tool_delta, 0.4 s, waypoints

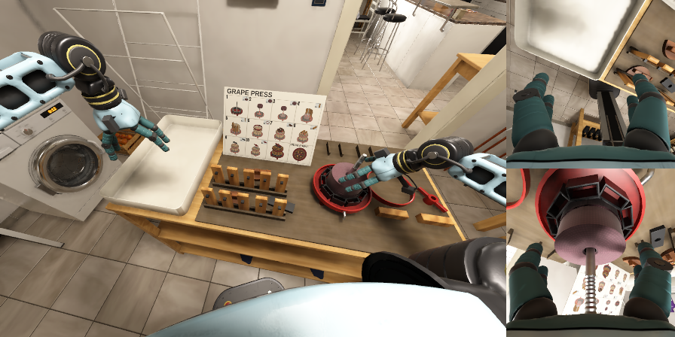R 357 464 339, -27 88 38, -81 0 -58, 112, tips 19 -73 127, 19 72 128, -19 75 126, -19 -75 126. L -314 332 336, 0 100 0, 97 0 25, 112, tips 19 66 131, 19 -66 131, -19 -66 131, -19 66 131. Base. Camera 1462, 0 79 62, 100 0 0

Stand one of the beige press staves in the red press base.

R439524465493511486475t500524503i500477503m500480505r500520505 L500500500 B500500500
